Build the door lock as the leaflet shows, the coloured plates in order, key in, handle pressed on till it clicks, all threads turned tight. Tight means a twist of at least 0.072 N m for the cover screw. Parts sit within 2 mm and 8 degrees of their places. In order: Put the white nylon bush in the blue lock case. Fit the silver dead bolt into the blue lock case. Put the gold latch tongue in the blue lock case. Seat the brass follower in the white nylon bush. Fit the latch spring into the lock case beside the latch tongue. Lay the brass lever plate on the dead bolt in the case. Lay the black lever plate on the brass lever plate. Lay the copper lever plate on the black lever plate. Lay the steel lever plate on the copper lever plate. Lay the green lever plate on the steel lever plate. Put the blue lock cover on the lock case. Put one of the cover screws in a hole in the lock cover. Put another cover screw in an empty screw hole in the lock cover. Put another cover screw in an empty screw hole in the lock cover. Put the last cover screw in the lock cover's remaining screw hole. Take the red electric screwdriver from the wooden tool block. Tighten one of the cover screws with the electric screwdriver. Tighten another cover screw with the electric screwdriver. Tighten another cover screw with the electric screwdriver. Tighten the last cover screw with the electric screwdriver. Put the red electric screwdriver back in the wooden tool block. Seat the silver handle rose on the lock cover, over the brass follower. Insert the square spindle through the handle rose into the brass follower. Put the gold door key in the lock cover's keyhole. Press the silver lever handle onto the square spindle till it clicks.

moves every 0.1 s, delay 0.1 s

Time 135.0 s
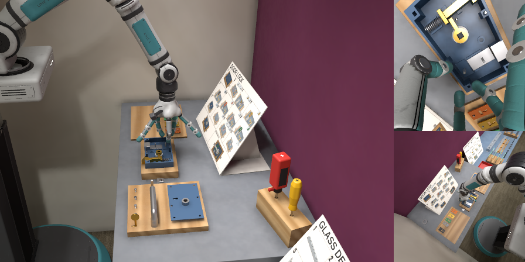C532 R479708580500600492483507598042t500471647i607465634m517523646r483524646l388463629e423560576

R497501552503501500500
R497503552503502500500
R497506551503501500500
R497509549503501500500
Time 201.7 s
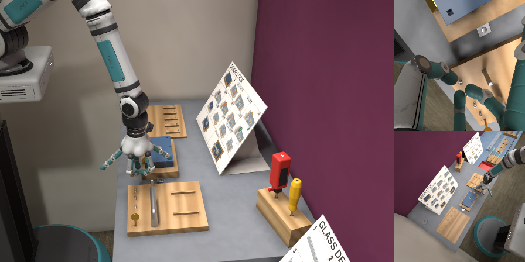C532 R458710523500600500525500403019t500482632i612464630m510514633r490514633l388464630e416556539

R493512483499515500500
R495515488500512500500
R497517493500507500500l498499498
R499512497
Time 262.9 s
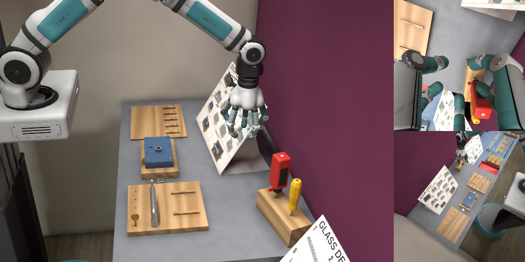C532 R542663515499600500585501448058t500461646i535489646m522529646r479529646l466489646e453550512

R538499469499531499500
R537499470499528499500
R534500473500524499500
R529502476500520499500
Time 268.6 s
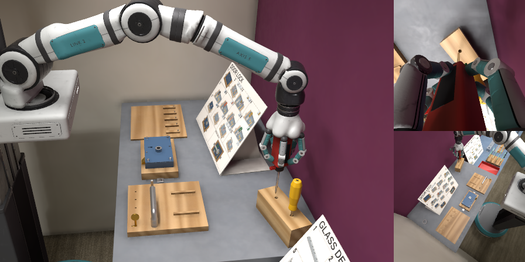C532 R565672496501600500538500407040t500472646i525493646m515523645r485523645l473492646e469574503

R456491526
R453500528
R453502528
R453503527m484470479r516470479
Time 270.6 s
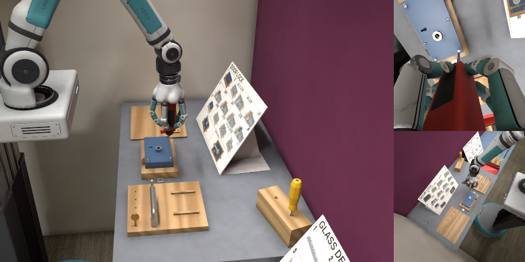C532 R483677549500600500538500407040t500472646i524492646m515523645r484523645l473491646e426532525

hold
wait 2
R500498498
hold
Rm487469480r513470481l534509478
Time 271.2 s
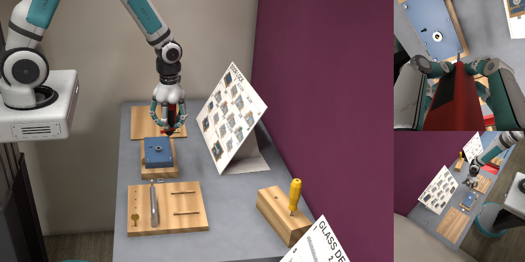C532 R483677549500600500538500407040t500472646i524492646m515523645r484523645l473491646e426532525

R499498499
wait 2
R500500498501500500500
R501502498502501501500
R500503498
R499503499
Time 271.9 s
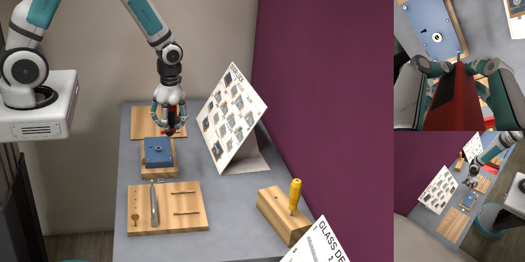C532 R483678549499600502537502407040t500471646i524492646m515523645r484522645l473491646e427533525

R499503499
R499503499m488470481r512470481
R499503498
R499502499
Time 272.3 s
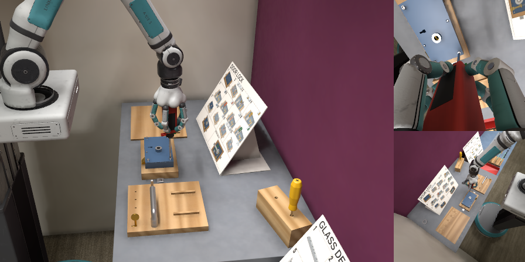C532 R483679549499600501537502407040t500471646i524492646m515523645r484522645l473491646e429533525

R499503499
R499504499
hold
Rt500528483r511470482l534509478
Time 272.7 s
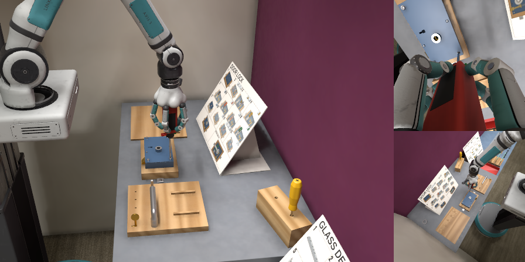C532 R483680549499600501537502407040t500471646i524492646m515522645r484522645l473491646e429534526

hold
hold
hold
hold
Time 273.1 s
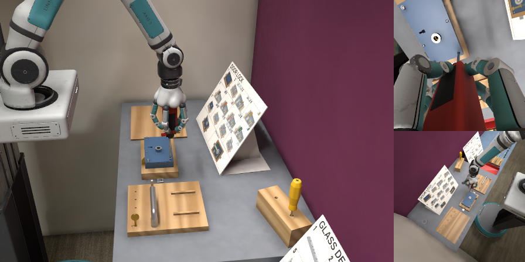C532 R483680549499600501537502407040t500471646i524492646m515523645r484522645l473491646e429534526

hold
R498504498
hold
Rm489470481r510470482
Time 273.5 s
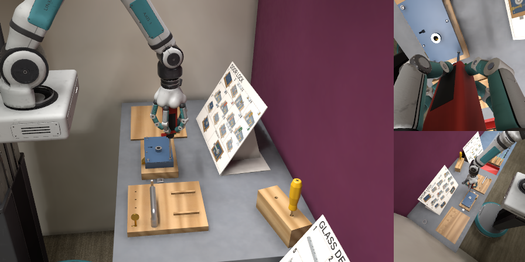C532 R483680549499600501537502407040t500471646i524492646m515523645r484522645l473491646e429534526

hold
hold
hold
hold
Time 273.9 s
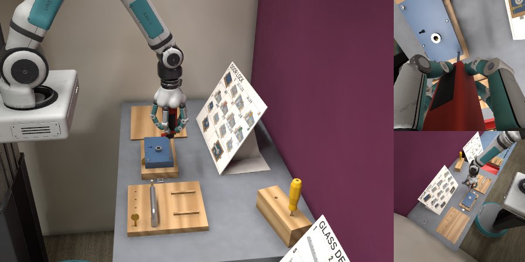C532 R483680549499600502537502407040t500471646i524492646m515522645r484522645l473491646e429534526

R498504499
Ri464509475m490470482r510470483
hold
hold
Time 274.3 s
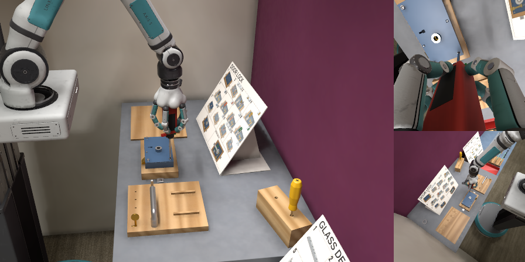C532 R483680549499600501537502407040t500471646i524492646m515522645r484522645l473491646e430534526

hold
hold
hold
hold
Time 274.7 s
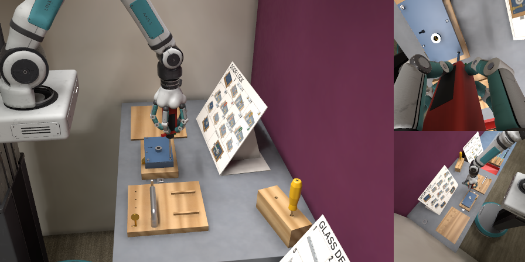C532 R483680549499600501537502407040t500471646i524492646m515522645r484522645l473491646e430534526

hold
Rt500529483m491470483r509470483l534508479
hold
hold
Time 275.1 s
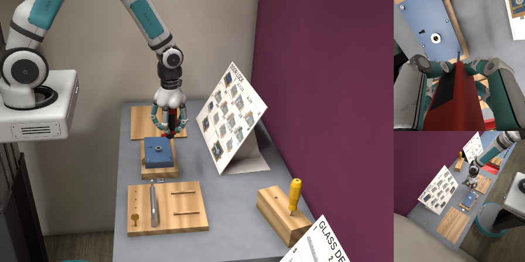C532 R483680549499600501537502407040t500471646i524492646m516522645r484522645l473491646e430534526

hold
R499502499
hold
hold
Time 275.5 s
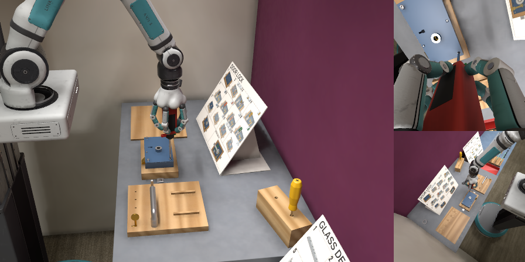C532 R483680549499600501537501407040t500471646i524492646m516522645r484522645l473491646e430534526

hold
Ri464509475r508470483l534508478
hold
Ri465509477l535507478
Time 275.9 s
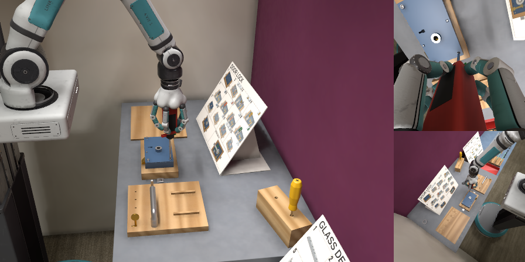C532 R483681549499600501538501407040t500471646i524491646m517521645r485523645l473492646e430534526

hold
Rt500529482i465512476m487473483r504468483l535504478
R499502499m485475484r501466484l534501479
R499502499500502500500i465515475r499466483l534500479
